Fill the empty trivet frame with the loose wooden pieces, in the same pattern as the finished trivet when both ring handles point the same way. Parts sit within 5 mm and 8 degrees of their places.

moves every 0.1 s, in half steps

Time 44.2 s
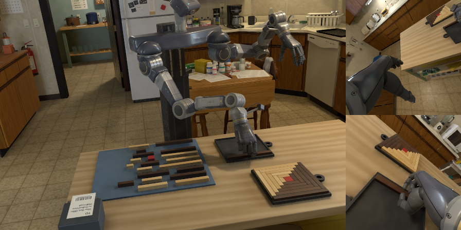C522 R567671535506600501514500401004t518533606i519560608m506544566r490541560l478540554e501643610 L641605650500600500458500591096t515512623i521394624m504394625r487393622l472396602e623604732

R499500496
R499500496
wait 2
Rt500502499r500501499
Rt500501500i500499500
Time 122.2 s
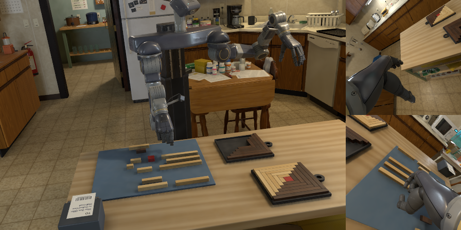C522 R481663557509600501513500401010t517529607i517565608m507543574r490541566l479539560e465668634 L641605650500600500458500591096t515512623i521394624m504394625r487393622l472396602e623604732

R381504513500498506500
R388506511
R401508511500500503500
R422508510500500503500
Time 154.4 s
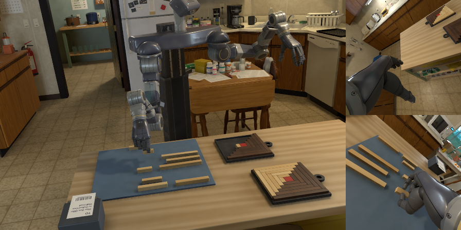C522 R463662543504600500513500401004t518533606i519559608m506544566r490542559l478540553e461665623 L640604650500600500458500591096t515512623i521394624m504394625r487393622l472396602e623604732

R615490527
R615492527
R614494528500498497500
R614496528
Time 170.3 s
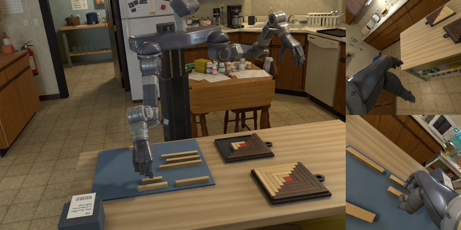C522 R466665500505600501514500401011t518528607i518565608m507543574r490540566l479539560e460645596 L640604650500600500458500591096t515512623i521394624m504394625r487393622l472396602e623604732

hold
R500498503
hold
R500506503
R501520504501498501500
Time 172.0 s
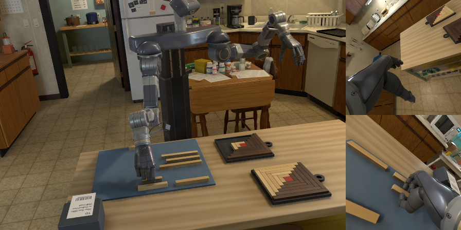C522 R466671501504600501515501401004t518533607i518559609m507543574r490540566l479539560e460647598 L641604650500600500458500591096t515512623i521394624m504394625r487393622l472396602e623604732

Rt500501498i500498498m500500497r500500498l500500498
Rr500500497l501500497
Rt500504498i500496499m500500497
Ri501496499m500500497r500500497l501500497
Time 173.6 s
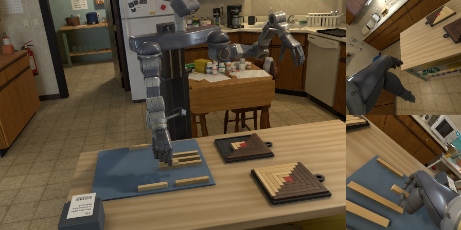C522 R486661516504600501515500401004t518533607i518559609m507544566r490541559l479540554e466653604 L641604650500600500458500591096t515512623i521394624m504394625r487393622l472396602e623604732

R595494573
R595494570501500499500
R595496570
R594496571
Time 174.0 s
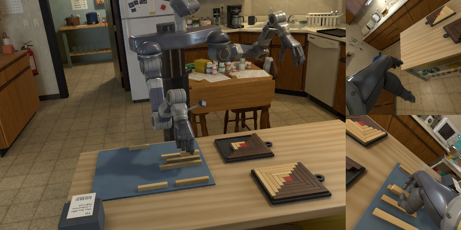C522 R507660532505600501514500401004t518533607i518559609m507544566r490541559l479540554e473657611 L641605650500600500458500591096t515512623i521394624m504394625r487393622l472396602e623604732

R594498571
R594500571
R592500570
R592502570
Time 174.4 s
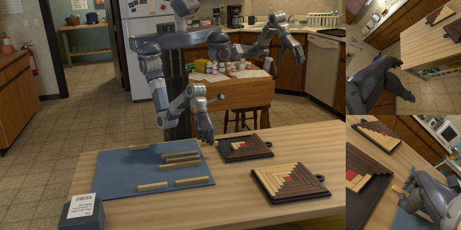C522 R528660547505600501514501401004t518533607i518559609m507544566r490541559l479540554e480659616 L641605650500600500458500591096t515512623i521394624m504394625r487393622l472396602e623604732

R591504571501502499500
R591504571
R587506567
R579508558t500502499i501495497
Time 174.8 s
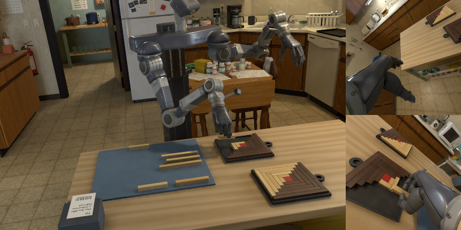C522 R549662563505600502513501401004t518533607i518559609m507544566r490541559l479540554e488658619 L641605650500600500458500591096t515512623i521394624m504394625r487393622l472396602e623604732

R559508546
R540508534
R519506518
R505502506500498497500
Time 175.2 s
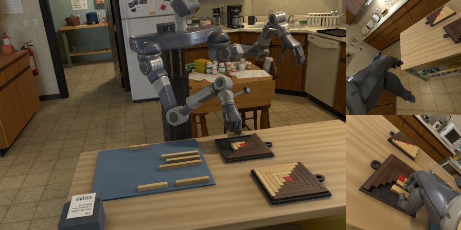C522 R559664571505600502513501401004t518532607i518559608m507544566r490541559l479540554e492656621 L641605650500600500458500591096t515512623i521394624m504394625r487393622l472396602e623604732

hold
hold
hold
hold
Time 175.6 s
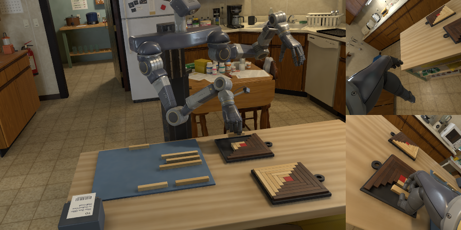C522 R559664571506600502514501401004t518532607i518559608m507544566r490541559l479540554e492657621 L641605650500600500458500591096t515512623i521394624m504394625r487393622l472396602e623604732

R496512481499502499500
R497526465497502494500
R497528473
R497524491
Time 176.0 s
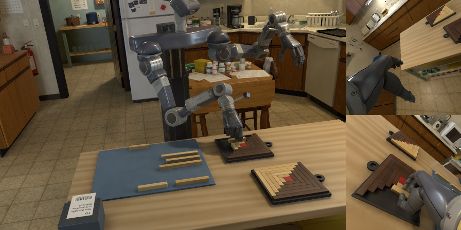C522 R559669565508600501513500401004t518532607i518559608m507544566r490541559l479540554e490658621 L641605650500600500458500591096t515512623i521394624m504394625r487393622l472396602e623604732

R500514497
R504508496
R504502496
R504500496i501496498
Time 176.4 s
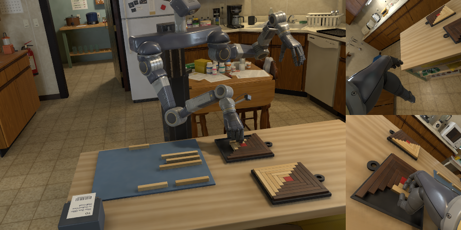C522 R561671565508600501513500401004t518532607i518559608m507544566r490541559l479540554e490658621 L641605650500600500458500591096t515512623i521394624m504394625r487393622l472396602e623604732

Rt500501500i500499500
Rt500499500i500501500
Rt500498500i499503500
Rt500496500i499504500
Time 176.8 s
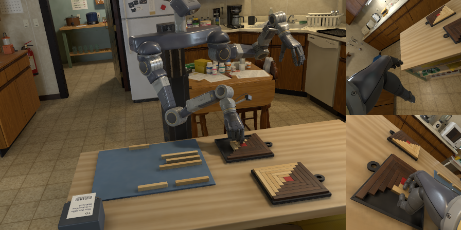C522 R561671564508600501513500401006t518531607i518559608m507544566r490541559l479540554e490657621 L641605650500600500458500591096t515512623i521394624m504394625r487393622l472396602e623604732

Rt500496500i499505500
Rt500498500
Ri500503500
Ri500501500
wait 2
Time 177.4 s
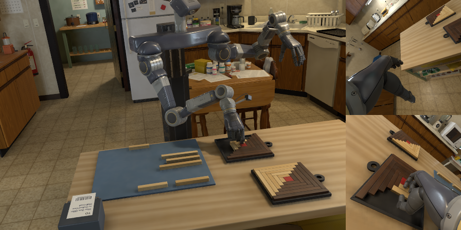C522 R561671564508600501513500401012t518528607i518564608m507544566r490541559l479540554e490657621 L641605650500600500458500591096t515512623i521394624m504394625r487393622l472396602e623604732

R497488500
R493480501i500499500
R473478503i500501500m500499503r500500502l500500502e488502492
R446482504t500501499m500499505r500499504
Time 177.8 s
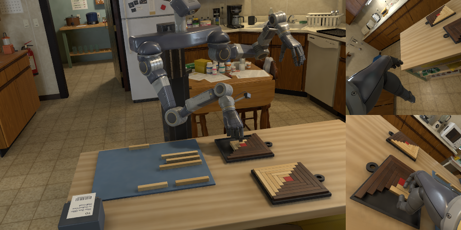C522 R559668564508600501513499401011t518528607i518564608m507544567r490541559l478541554e490657620 L641605650500600500458500591096t515512623i521394624m504394625r487393622l472396602e623604732

R413484507i500501500m500500506r500499504
R391484509501500501500m499500505r500499504l500500502
R382486508r500500502
R381490510500500503500r500500502l500500502
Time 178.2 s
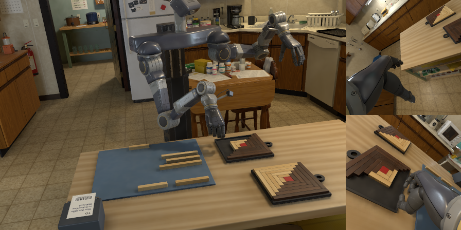C522 R537664566508600501513500401011t518529606i518565608m506543573r490540564l478540557e479663625 L640604650500600500458500591096t515512623i521394624m504394625r487393622l472396602e623604732

R381492510m500500501r500500502
R381492507
R381492507l501500501
R381494510500502503500
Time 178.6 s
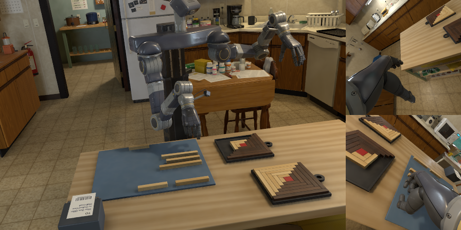C522 R514663567507600500513499401010t518529606i518565608m506543574r490540566l478540558e469668634 L641605650500600500458500591096t515512623i521394624m504394625r487393622l472396602e623604732

R381498510l500499501
R382498508l500499501
R382498508500500503500
R382500508
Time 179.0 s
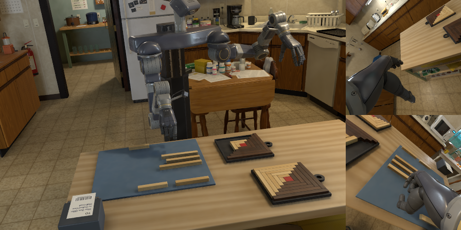C522 R485662569506600500512499401010t518529606i518565608m506543574r490540566l478539559e464670642 L641605650500600500458500591096t515512623i521394624m504394625r487393622l472396602e623604732

R381504507
R382504508501502501500
R388506509
R401506508500500503500
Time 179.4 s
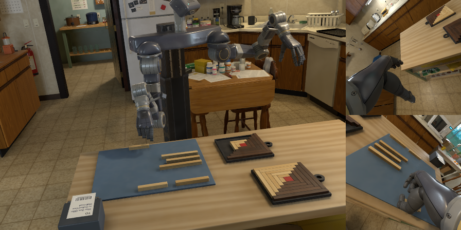C522 R459663570505600500512500401010t518529606i518565608m506543574r490540566l478539559e462670643 L641605650500600500458500591096t515512623i521394624m504394625r487393622l472396602e623604732

R422508507
R443508504
R469506502
hold
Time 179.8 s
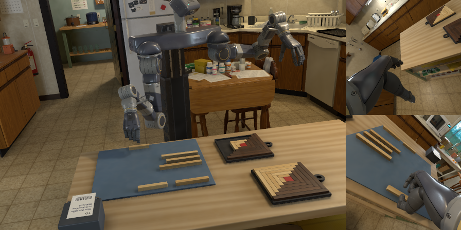C522 R446665571505600500512500401010t518529606i518565608m506543574r490540566l478539559e461670642 L641604650500600500458500591096t515512623i521394624m504394625r487393622l472396602e623604732

hold
hold
R500516500
R501530499501502501500
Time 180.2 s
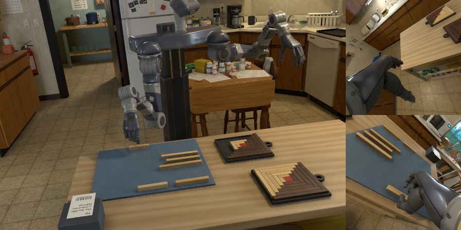C522 R446666571504600500512500401010t518529606i518565608m506543574r490540566l478539559e461670643 L641605650500600500458500591096t515512623i521394624m504394625r487393622l472396602e623604732

R501528499
R500520500500500500500
R499512501
R499506501
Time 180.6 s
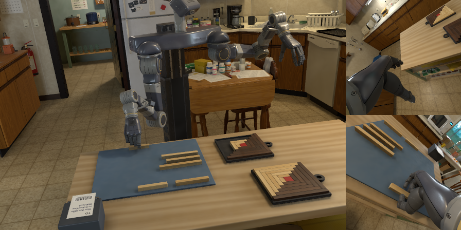C522 R447671570504600501511501401010t518529606i518565608m506543574r490540566l478539559e462670647 L641605650500600500458500591096t515512623i521394624m504394625r487393622l472396602e623604732

hold
hold
Rt500504500i501496500
Rt500505500i501495500
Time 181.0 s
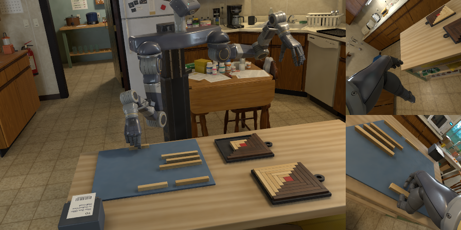C522 R447671570504600501511500401010t518529606i518565608m506543574r490540566l478539559e462670647 L641605650500600500458500591096t515512623i521394624m504394625r487393622l472396602e623604732

Ri500495500
Ri500495500
Ri500495500
Rt500498499i500498499
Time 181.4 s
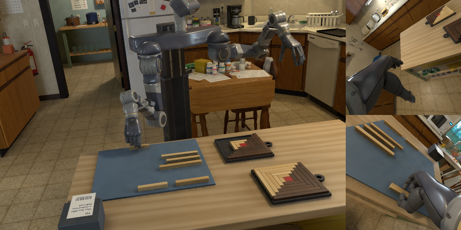C522 R447671570504600501511500401004t518533607i518559609m506543574r490540566l478539559e462670647 L641605650500600500458500591096t515512623i521394624m504394625r487393622l472396602e623604732

Rt500500498i500497497m500500497r500500497l501500498
Rt500501498i500498498
Rt500504499i500497499m500500497r500500497l501500497
Rm500500497r500500497
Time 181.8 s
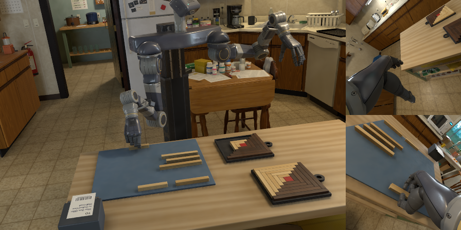C522 R447671570504600501511500401004t518532606i518559608m506543571r490540563l479539557e462670648 L641605650500600500458500591096t515512623i521394624m504394625r487393622l472396602e623604732

Rm500500497r500500497l500500498
Rm500500497l500501498
R497494500i501496498m500500497r500501498
R497484500
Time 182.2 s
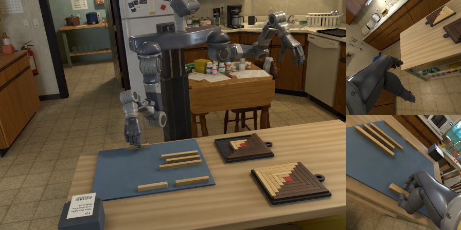C522 R447670570504600501511500401004t518533607i518559608m506543567r490540560l479540554e462670647 L641605650500600500458500591096t515512623i521394624m504394625r487393622l472396602e623604732

R499472501
R501466501500498500500
R521472497500488500500m500501500r500501499l500500499
R548482493501476499500
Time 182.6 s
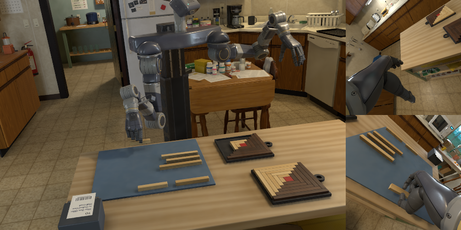C522 R450664570504600501518500402004t518533607i518559608m506544566r490541560l478541554e461670641 L641604650500600500458500591096t515512623i521394624m504394625r487393622l472396602e623604732

R578486487501462499500
R601486482500452500500
R611488481501448499500
R611492481500448497500
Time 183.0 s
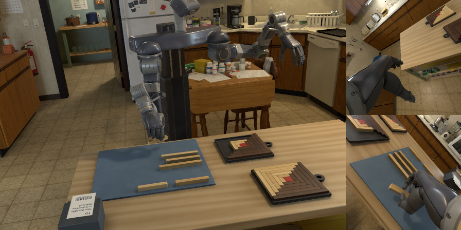C522 R473661566503600503552501414004t518533607i518559608m506544566r490541559l478540553e462668634 L641605650500600500458500591096t515512623i521394624m504394625r487393622l472396602e623604732

R610494480500448497500
R610494480500448497500
R611496481500448497500
R611498481500448497500
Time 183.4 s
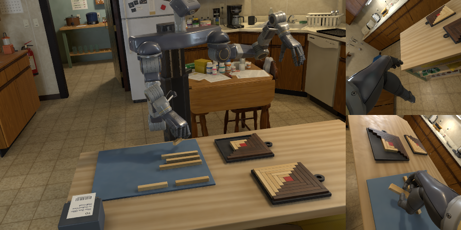C522 R498661562502600505581502442004t518533607i518559608m506544566r490541559l478540553e465665625 L641605650500600500458500591096t515512623i521394624m504394625r487393622l472396602e623604732

R610500480500446497500
R610502480499446499500
R611504481499448499500
R610506483500450497500
